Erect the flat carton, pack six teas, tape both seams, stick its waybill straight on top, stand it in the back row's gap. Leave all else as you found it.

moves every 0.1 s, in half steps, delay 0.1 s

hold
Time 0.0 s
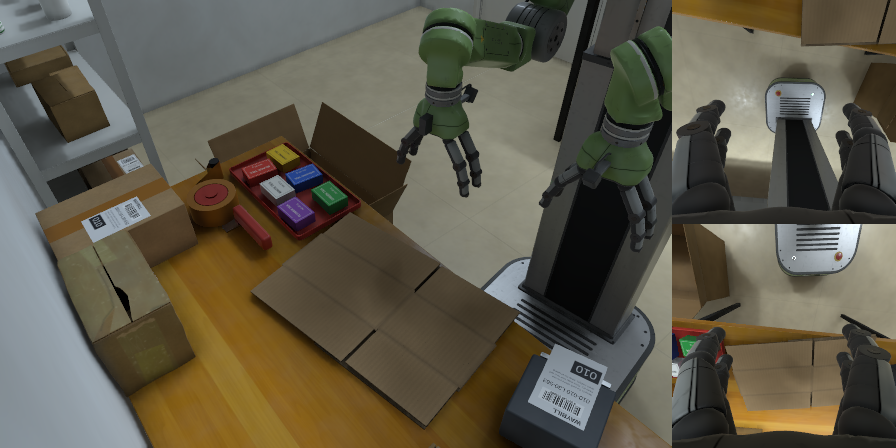C544 R537659444500600500569500428126t518426647i518574647m482574647r482426647e588620497 L592652400500600500431500572126t518574647i518426647m482426647r482574647e660616422

R501494501 L501494501
R501484501e500484500 L501484501e500484500
R500476500e500476500 L500476500e500476500
R500478500e500478500 L500480500e500480500
hold
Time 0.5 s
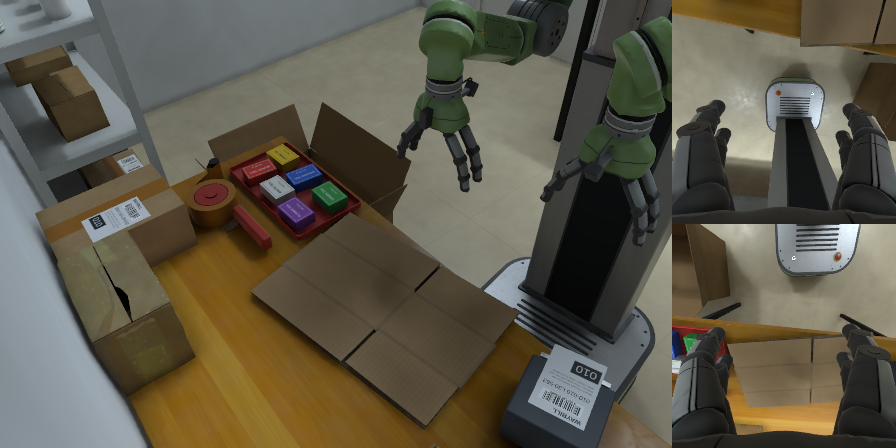C544 R537656444500600500569500428126t518426647i518574647m482574647r482426647e588617497 L592648400500600500431500572126t518574647i518426647m482426647r482574647e660613422

hold
hold
hold
hold
L501498501 B498493506
B494480519
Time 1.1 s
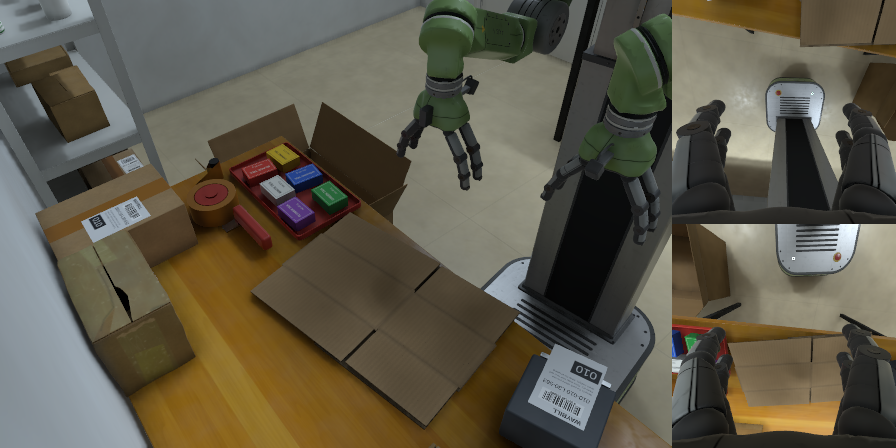C544 R537655444500600500569500428126t518426647i518574647m482574647r482426647e588616497 L592648400500600500431500572126t518574647i518426647m482426647r482574647e660612422

B491465532
B489456540
L493496513 B489455540
B490462533
B494478519
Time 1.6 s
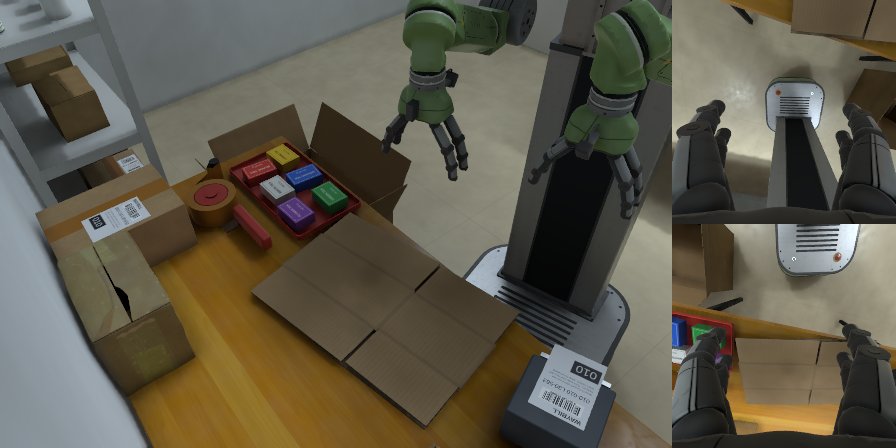C544 R531655450500600500577500436126t518426647i518574647m482574647r482426647e577616507 L590648412500600500423500564126t518574647i518426647m482426647r482574647e656612441

hold
hold
hold
hold
hold
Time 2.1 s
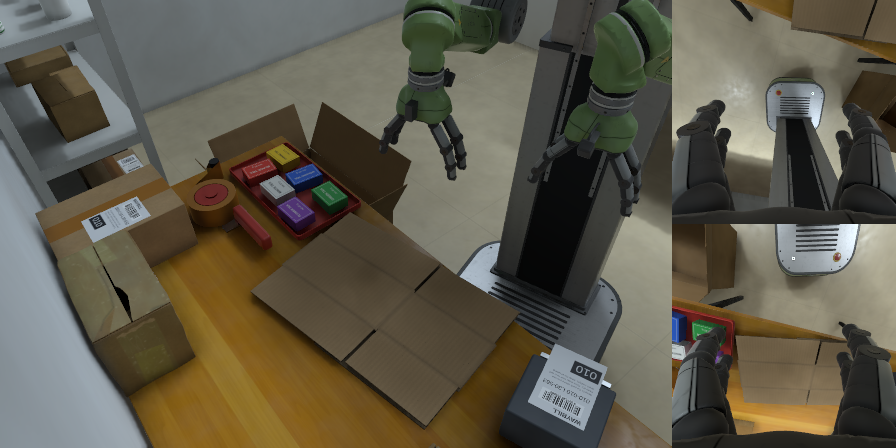C544 R530655449500600500579501439126t518426647i518574647m482574647r482426647e572616510 L591648413500600501421499561126t518574647i518426647m482426647r482574647e655612447

hold
hold
hold
hold
hold
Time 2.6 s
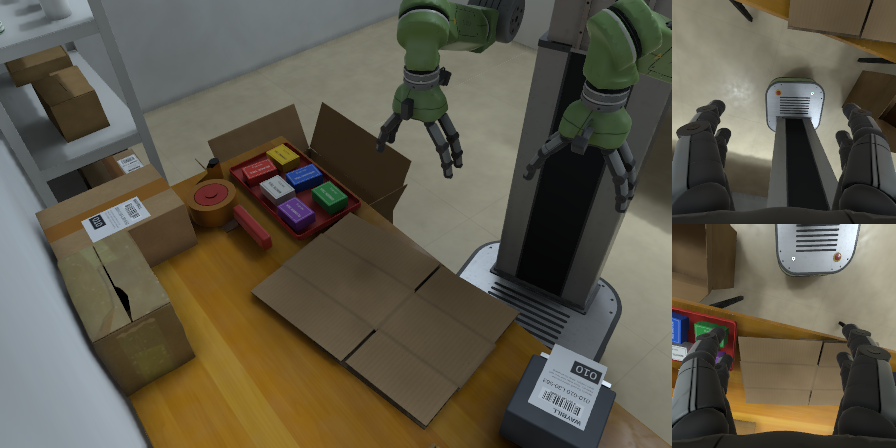C544 R529655452500600500579500438126t518426647i518574647m482574647r482426647e572616510 L589648415500600500421500561126t518574647i518426647m482426647r482574647e654612447

R423496524513488539500t500503500i500498500m500498500r500502500e496522496
R342490549526476577500t500508500i500492500m500492500r500508500e497540497
R313462552534468595500t500512500i500488500m500488500r500512500
R326432539537466595500t500511500i500489500m500489500r500511500
R348400522540464595500t500508500i500489500m500489500r500511500
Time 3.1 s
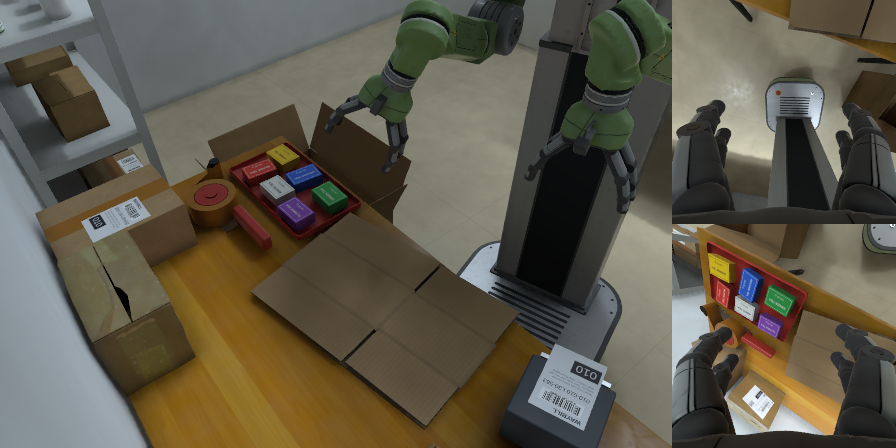C544 R503652459458590511578542453116t518434647i518566647m482566647r482434647e572622509 L590648415500600500421500561126t518574647i518426647m482426647r482574647e654613447

R370378504543464595500t500506500i500489500m500489500r500511500 L504502487493500499500t500497500i500503500m500503500r500497500
R400362483545462592500t500504500i500489500m500489500r500511500 L505510422464502491500t500495500i500505500m500505500r500495500
R430354464548460589500t500505500i500489500m500489500r500511500 L505514354434506485500t500495500i500505500m500505500r500495500
R460354443551456586500t500507500i500489500m500489500r500511500 L497496322417508483500t500496500i500504500m500504500r500495500
R488360425553454583500t500508500i500489500m500489500r500511500 L486472322410510484500t500497500i500505500m500505500r500495500
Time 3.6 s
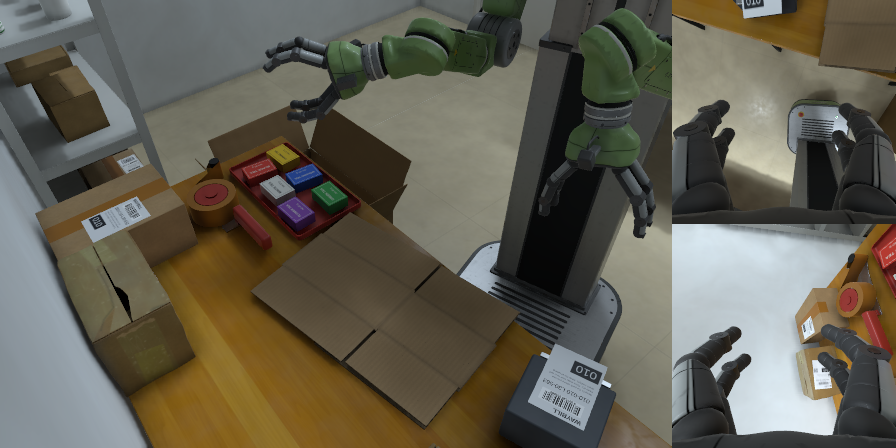C544 R469615457402518507519598507087t518445647i518548647m482548647r482452647e573629510 L591650394507595470424524560122t518569647i518431647m482431647r482569647e651617445

R520376406556454580500t500509500i500489500m500489500r500511500 L470446337410516487500t500497500r500496500
R546394392560454579500t500509500i500488500m500488500r500512500 L452426353412522489500t500497500i500504500m500504500r500496500
R570424382565454574500t500509500i500488500m500488500r500512500 L433408376413528490500t500497500i500504500m500504500r500496500
R585456377567454569500t500508500i500488500m500488500r500512500 L415400401418534491500t500497500i500504500m500504500r500496500
R600490377570452566500t500510500i500489500m500489500r500511500 L396396430420540491500t500497500i500504500m500504500r500496500
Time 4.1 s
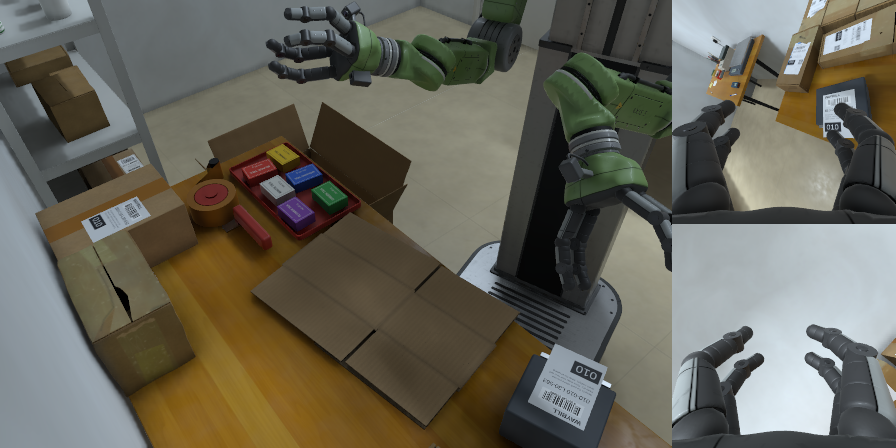C544 R478587429416462462446569548057t518459647i518532647m482532647r482468647e574633512 L579632353504547412437570534110t518564647i518438647m482438647r482562647e642628441

R607524381575454563500t500512499i500494499m500494499r500506499 L378398454425544492500t500497500i500504500m500504500r500496500
R608564391580456558500t500512500i500495500m500495500r500505500 L364406482430552489500t500497500i500504500m500504500r500496500
R606592405581456554500t500506499i500498499m500498499r500502499 L352416506433556486500t500497500i500504500m500504500r500496500
R600622426584456551500t500506498i500487496m500487496r500513496 L343434533439560483500t500497500i500504500m500504500r500496500
R589646449588460550500t500502500i500499500m500499500r500501500 L339454554446564479500t500497500i500504500m500504500r500496500
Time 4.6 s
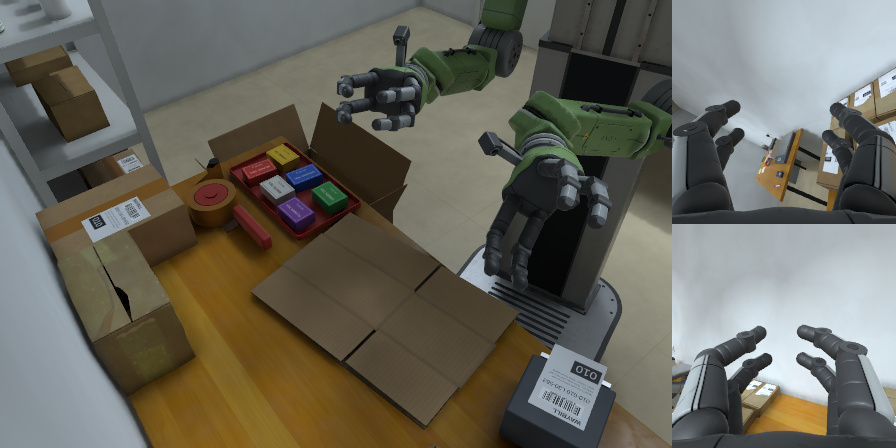C544 R506601399460474412409496542033t518473646i518522646m482522646r482478646e575637514 L543606346466489407454589506099t518559647i518443647m482443647r482556647e633633436

R574668479592462545500t500503499i500496499m500496499r500504499 L340478574453568475500t500496500i500504500m500504500r500496500
R560680509593466541500t500512497i500487495m500487495r500513495 L343502588457570470500t500496500i500504500m500504500r500496500
R538684544596470538500t500502501i500504501m500504501r500496501e504496501 L353532601462570464500t500496500i500504500m500504500r500495500
R521680574597472537500t500503500i500497499m500497499r500503499e501498499 L366556607468570459500t500497500i500505500m500505500r500495500e483480489
R500666605599476532500t500496503i500511504m500511504r500489504 L383582610472570451500t500497500i500505500m500505500r500495500
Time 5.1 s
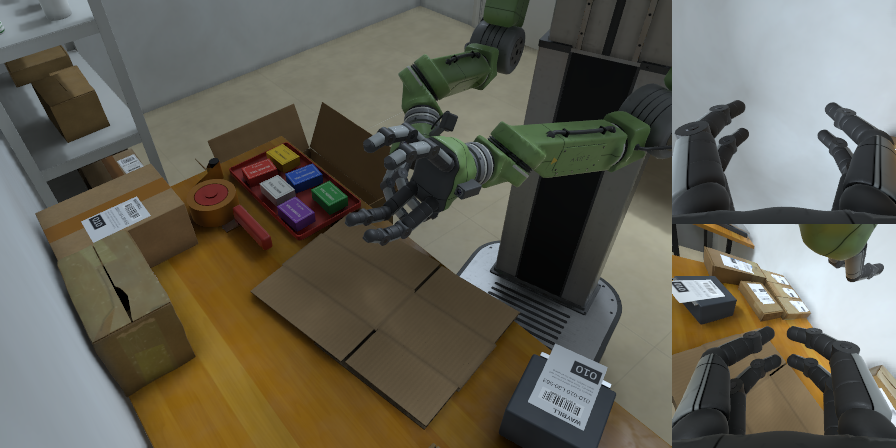C544 R522648400486543411416447488016t518481645i518514644m482514644r482486644e577636515 L501605367418475449477597490088t518553647i518449647m482449647r482550647e623632432

R488650632601480529500t500498501 L383622621473574436500t500497500i500505500m500505500r500495500
R474622656604484529500r500494502 L416646607480566431500t500496500i500505500m500505500r500495500
R467592664597488528500t500499500 L452636598482562434500t500496500i500505500m500505500r500495500
R478550611563494518500i500501500m500501500 L486644583484558430500t500496500i500505500m500505500r500495500
R494516544527498506500 L512648569485552425500t500496500i500505500m500505500r500495500
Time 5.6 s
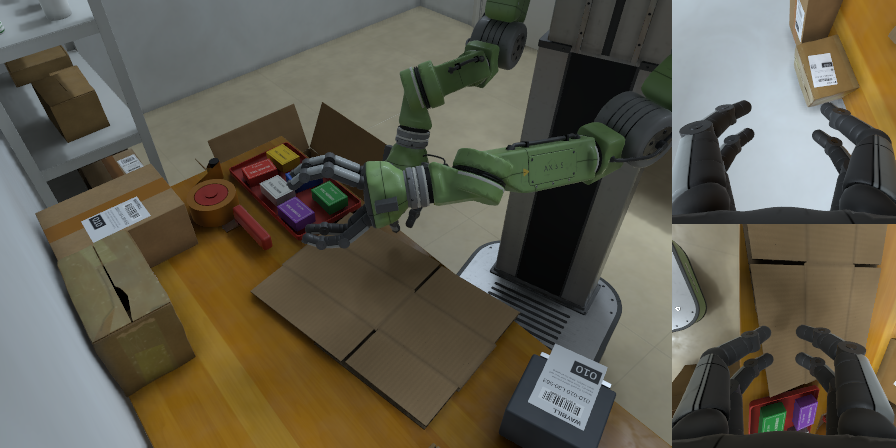C544 R516682437478593470435463434027t518478647i518522647m482522647r482478647e578634516 L480637396402520504518594472076t518548647i518456647m482456647r482543647e612631427

R500500506 L543648548483546421500t500496500i500505500m500505500r500495500
L566640529483542418500t500496500i500505500m500505500r500495500
L591626506482538414500t500496500i500505500m500505500r500495500
L600602490481532419500t500495500i500505500m500505500r500495500
L572558488487520447500t500495500i500505500m500505500r500495500
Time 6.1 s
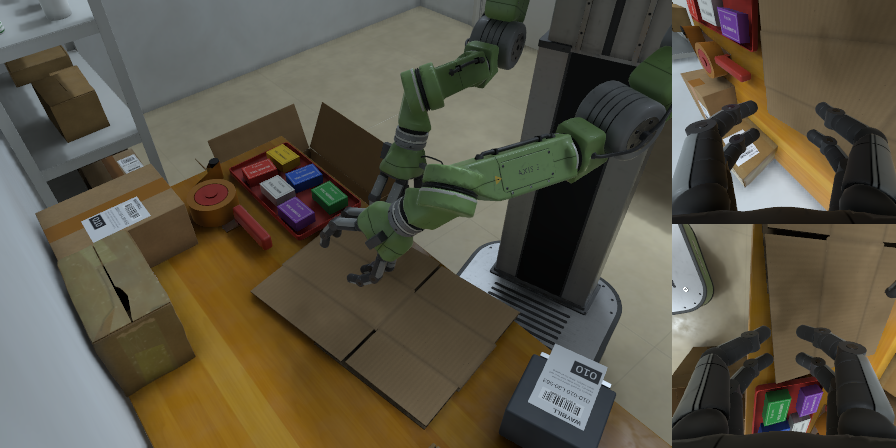C544 R516683439477594475436466431028t518478647i518522647m482522647r482478647e577633516 L496675404445579527559559445063t518542647i518463647m482463647r482536647e601623421

L531520496494508478500t500495500i500505500m500505500r500495500
Lt500495500i500505500m500505500r500495500
Lt500495500i500505500m500505500r500495500e487448496
Lt500495500i500505500m500505500r500495500
Lt500495500i500505500m500505500r500494500
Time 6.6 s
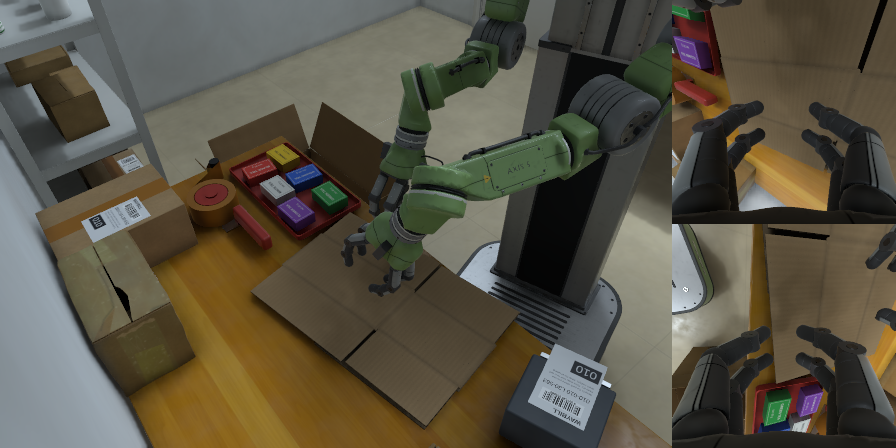C544 R516683440477594475436466431028t518478647i518522647m482522647r482478647e577633516 L503680403460588526564546439049t518534647i518470647m482470647r482530647e597619420

Lt500494500i500505500m500505500r500495500
Lt500494500i500505500m500505500r500495500e490450496
Lt500494500i500505500m500505500r500495500e490450496
R504498501 Lt500494500i500505500m500505500r500494500
Lt500494500i500505500m500505500r500495500
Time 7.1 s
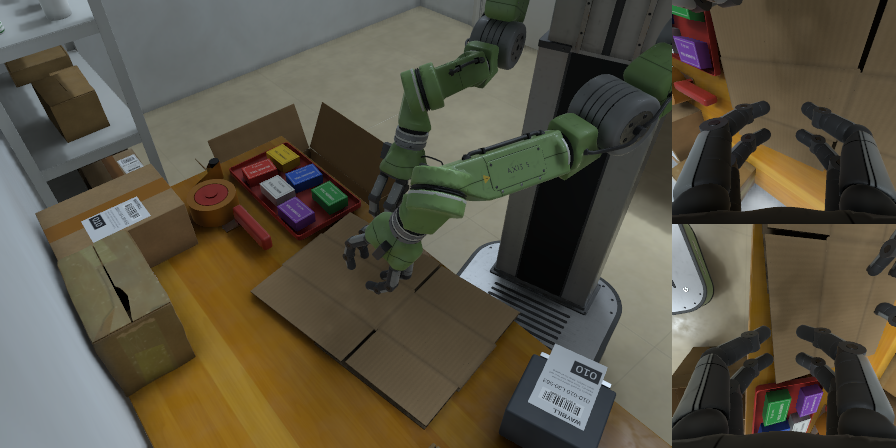C544 R516683439477594475436466431028t518478647i518522647m482522647r482478647e577633516 L503680403461588526564546439033t518526647i518477647m482477647r482522647e597619420

L503498503t500494500i500505500m500505500r500494500
Lt500494500i500505500m500505500r500494500e491450497
Lt500494500i500505500m500505500r500494500
Lt500494500i500506500m500506500r500494500e490450496
Lt500494500i500506500m500506500e490450496
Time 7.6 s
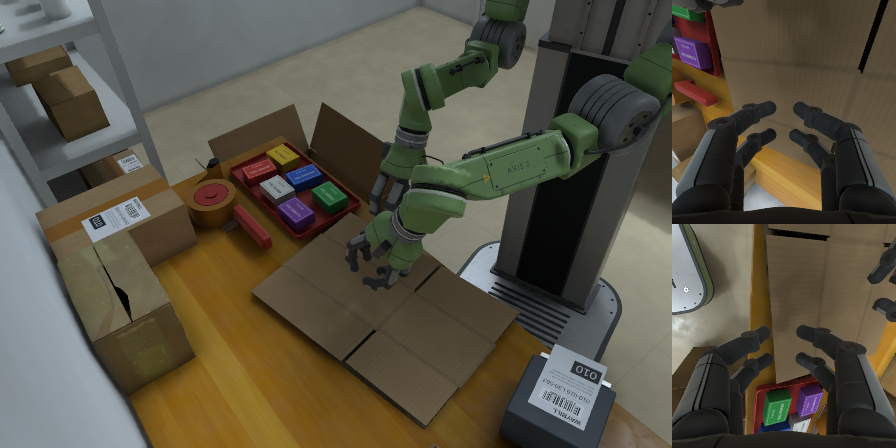C544 R516683440477594475436466431028t518478647i518522647m482522647r482478647e577633516 L503680403461588526564546439016t518516647i518484647m482484647r482514647e597619420

Lt500494500i500505500m500505500e490450496
Lt500493497i500510496m500510496r500489496e490450496
Lt500486493i500521490m500521490r500479490
Lt500481490i500528484m500528484r500472484
R501516501 L501516499t500503502i500495503m500497502r500505502
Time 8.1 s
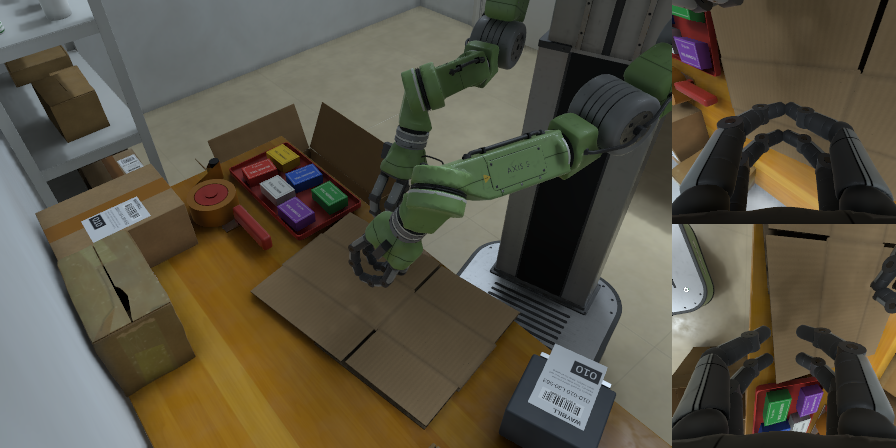C544 R516683440477594475436466431028t518478647i518522647m482522647r482478647e577633516 L503680403461588526564546439000t518507644i518495644m482494645r482505645e597619420

R500546500 L500548500501498499500t500504502m500495502r500506502
R497562497 L500562500t500504502r500506502
R496552496 L501552501
R496532496 L503536500499500501500
R496514493 L503526500i500499500
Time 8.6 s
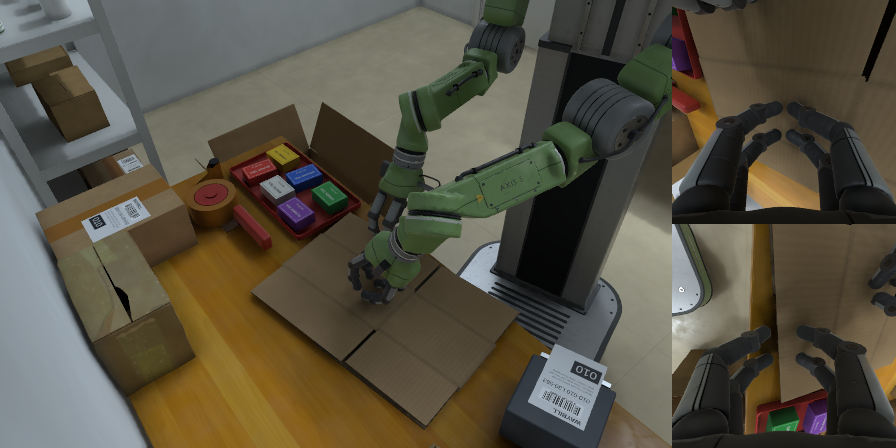C544 R515694439477594475436466431028t518478647i518522647m482522647r482478647e577635515 L502692403461588526565546440004t518510647i518490647m482490646r482510647e595620419

R496504493499500501500 L504518501t500501501m500501500r500499500
R494502492497500503500 Lt500504502
R494502495490500510500 Lt500506503
R500500500479500519500 Lt500508504i500501500
R503500506471500528500t500499501 Lt500509504r500502501
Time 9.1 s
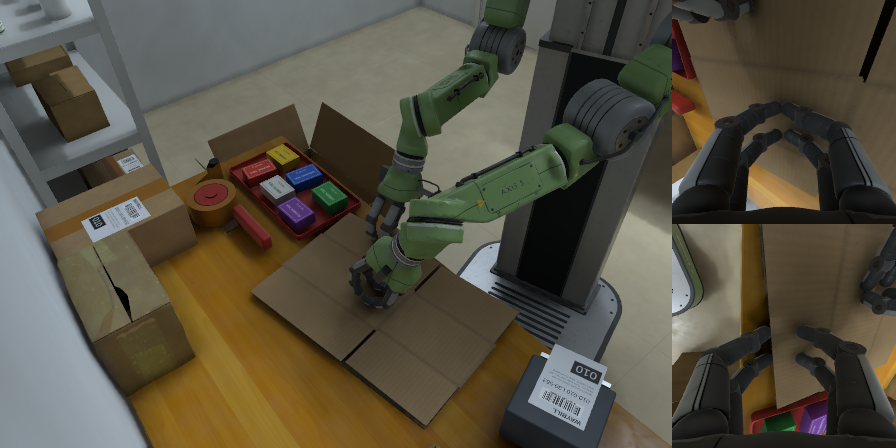C544 R514695437473592471437460433027t518479646i518522647m482522647r482478647e577636515 L502694403461588526565547440000t519505644i518489647m482490646r482508646e595620419

R503500506468500531500 Lt500510505r500503501
R503498506468500531500t500498501 Lt500511505
R503498503468500531500 Lt500512505
R503496503468500531500 Lr500502501
R503492503470500529500 Lt499513506r500502501
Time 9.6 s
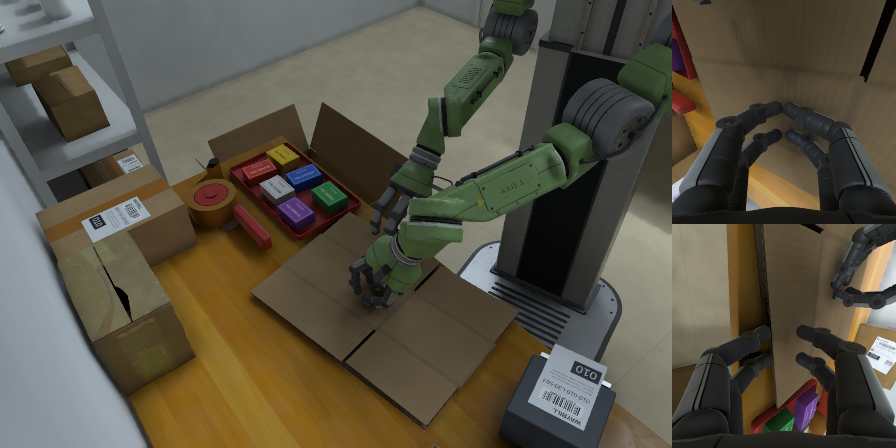C544 R514693438452571449452429448028t518478647i518522647m482522647r482478647e587634531 L502693403460588526565547440000t519506645i518490647m482490646r482510646e595620419

R500488500475500523500 Lt499514506
R498480496483498515500t500501500 Lt499515506
R493474490
R487468485500500500500 Lt500516505
R481462479507502493500t500503499r500503499 Lt500516506
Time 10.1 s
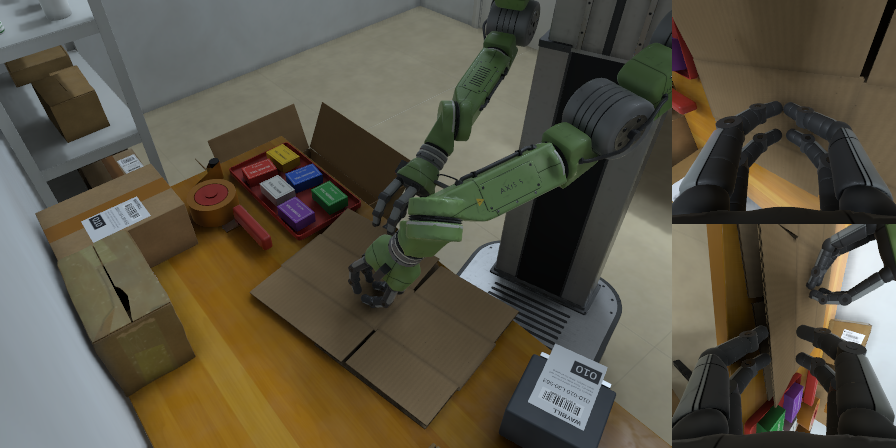C544 R514690438444556439462417459030t518475648i518522647m482522647r482475647e590632537 L502693403460588526565547440000t518507645i518490647m482490646r482511647e594620419

R479460475515502484500t500504499r500505499 Lt501517506r500499500
R476458470522500480500t500506498r500506498 Lr500499499
R474460467526498475500r500507498 Lt501517505
R469462463529500472500t500507498 Lt501517505
R466466457532500469500r500507499 Lt501518505
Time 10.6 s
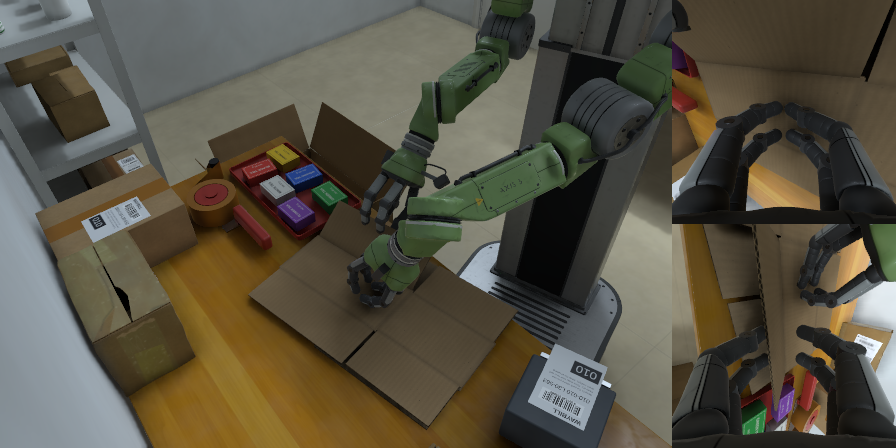C544 R509681433454575452449433445030t518476647i518522647m482522647r482476646e585634527 L502693403460588526565547440002t518508646i518490647m482490646r482510646e594620418

R460470455533500468500t500505499i500495499m500495499r500505499
R457476452533500468500t500507498i500490497m500490497r500508498
R475484471523500478500i500489497m500489497r500509498
R509498508505500494500t500504498i500495498m500495498r500505498 Lt502518505
R532514533492500509500t500503499i500499500m500499500r500503499 L510510507
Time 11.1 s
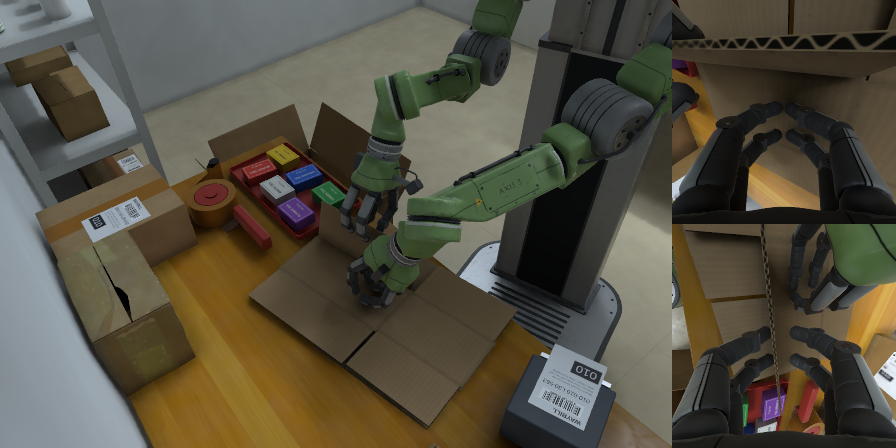C544 R501677425474593472437462432017t518480646i518513644m482513644r482481646e565634501 L501693402460588526565547440001t519508645i518490647m482490646r482510646e594620419

R539530540483500515500t500502500i500502501m500502501r500501500 L510498507
R534538534482500516500t500501501i500503502m500503502r500500501 L511486505
R528540529488500513500t500500501 L509474503
R519530518493498507500 L504474501t500509502
R510516507t500497501i500507501m500507501r500497501 Lt499496499
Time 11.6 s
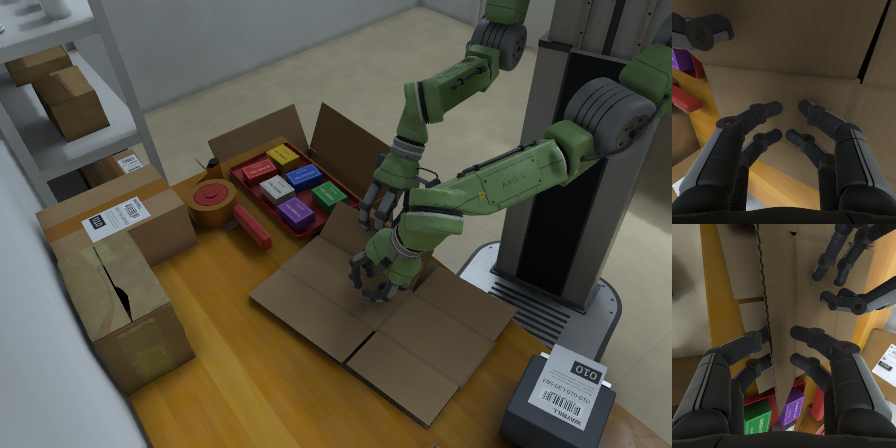C544 R509685433464585462442448438018t518481646i518515646m482515646r482481646e578635517 L503689403461588526565546440018t520525650i518490647m482490646r482510646e596620419

Lt499487497
R501500501t500497500 L503498500t499486496
Rr500498500
hold
R503498500 L503498500t500498500
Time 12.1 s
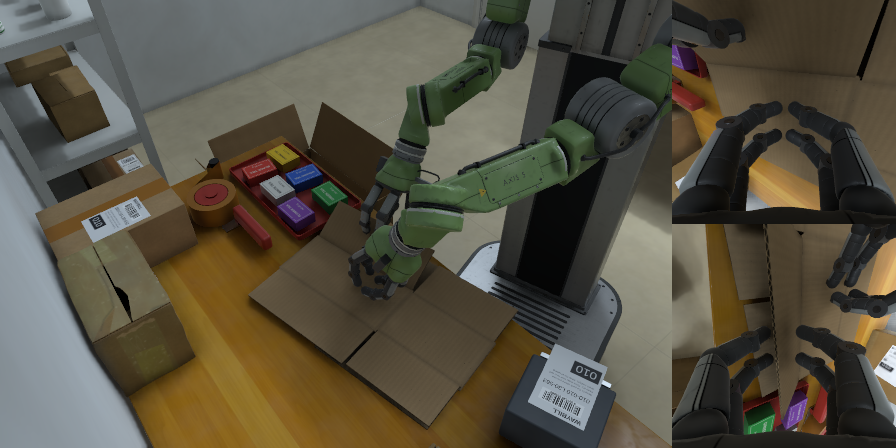C544 R510687433464585461443447438027t518478646i518521647m482521647r482479647e580635519 L502688403461588526565546440005t519511647i518490647m482490646r482510646e596620420

R505500494 L505498494500498500500 B500500497
R510500487500498500500 L512498487500496500500 B500500492
R512498481500494500500 L519498480500494500500 B500500487
R515498475500492500500 L523500475500494500500 B500500484
R516500474500492500500 L525500471500494500500 B500500482
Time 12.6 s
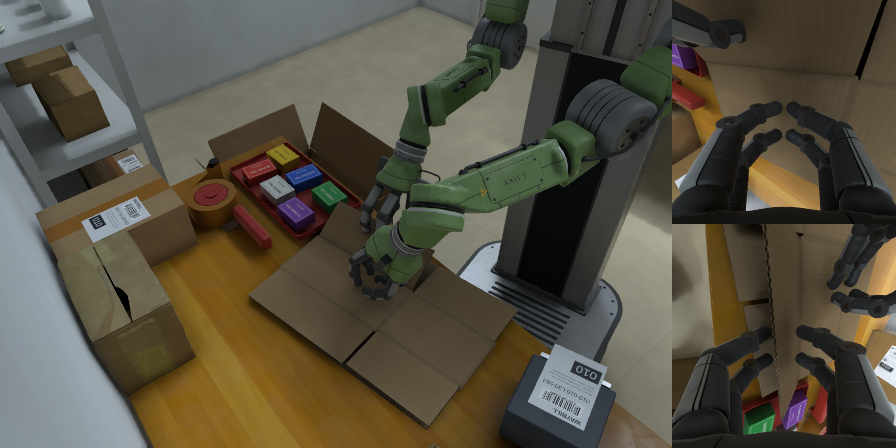C544 R510686433464585461443447438028t518478646i518522647m482522647r482478647e579635519 L503688403461588525565546440004t519510647i518490647m482490646r482510646e596621420

R516500474500494500500 L522498471500492500500 B500500482
R513498477499494501500 L522500477500494500500 B500500484
R512498481500494500500 L518500481500496500500 B500500488
L511498488 B500500493
R504498496 L504498496500498500500
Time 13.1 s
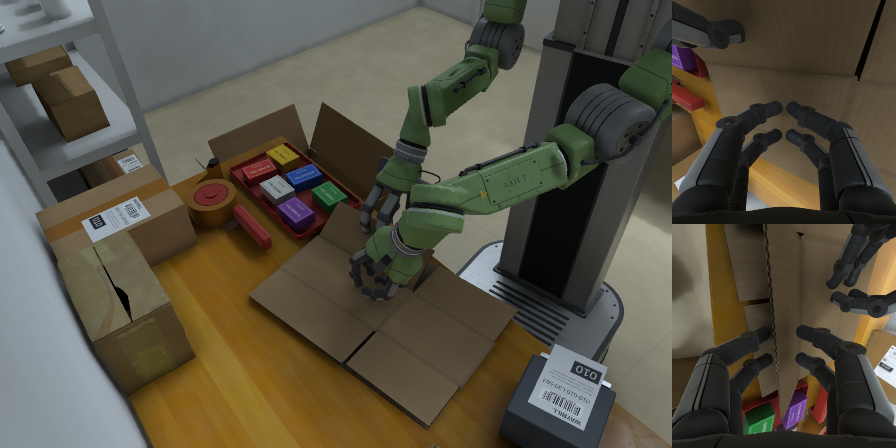C544 R510687433464585461443447438028t518478646i518522647m482522647r482478647e578636520 L503688403461588526565546440004t519510647i518490647m482490646r482510646e597623419

L503498500
hold
hold
R496502504503498497500t500502500i500498500m500498500r500502500 L534496493502484504500
R492506509504496496500t500505500i500495500m500495500r500505500 L565494484502470510500
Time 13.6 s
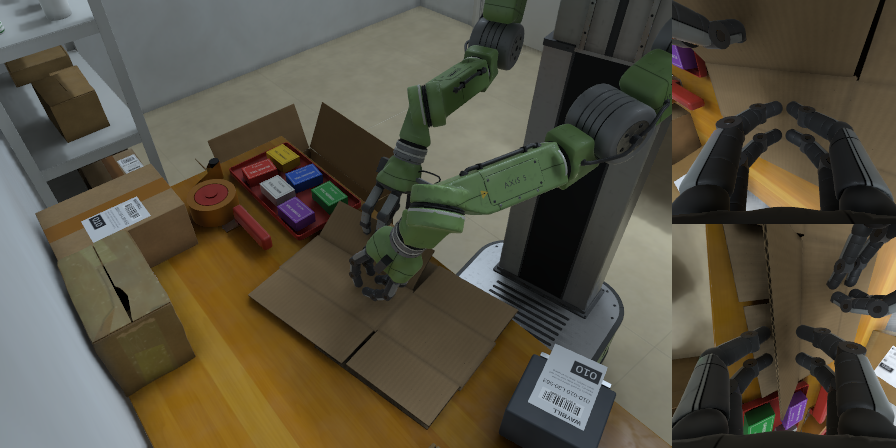C544 R510687433464585461442448437028t518478646i518522647m482522647r482478647e578636520 L503688403460588525566546441003t519510647i518490647m482490646r482510646e597623419

R495504506503496497500 L586494479503462511500
Rt500504500i500495500m500495500r500505500 L584490478505462513500
Rt500504500i500495500m500495500r500505500 L579494486505460513500
Rt500504500i500495500m500495500r500505500 L571498501503458511500
Rt500504500i500495500m500495500r500505500 L560500524503458511500
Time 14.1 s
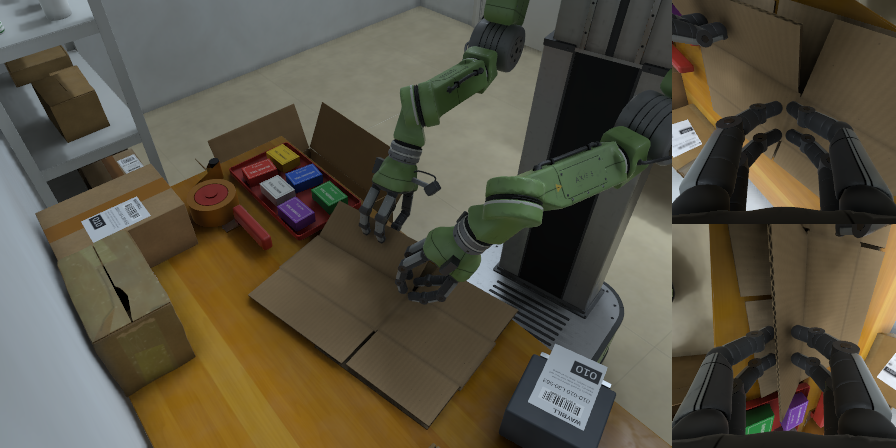C544 R509688434467587462443450435015t518485646i518515647m482515647r482485647e577636518 L523686398445583511577555468003t519510647i518490647m482490646r482510646e621632428

Rt500504500i500495500m500495500r500505500 L551502539503458511500
Rt500504500i500495500m500495500r500505500 L547502547503458511500
R501498501t500504500i500494500m500494500r500505500 L545504548505460513500
R499494499506500497500t500504500i500494500m500494500r500505500 L544504547505460513500
R496490493508500494500t500504498i500492497m500492497r500508497 L540504548505458513500
